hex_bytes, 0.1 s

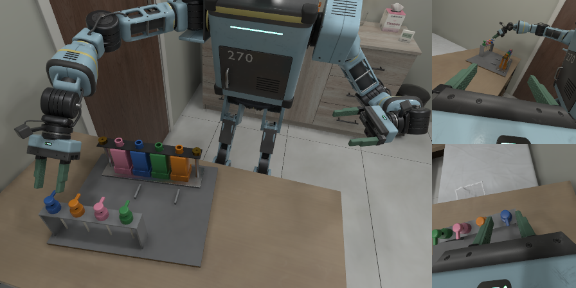R -404 565 436, -14 75 -65, -98 -1 20, 48. L 389 509 622, -99 7 -9, -9 -8 99, 110. Base. Camera 1560, 2 69 73, 100 -3 0

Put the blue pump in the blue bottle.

7E77FF8318008008008FB800800800800800800000800800800
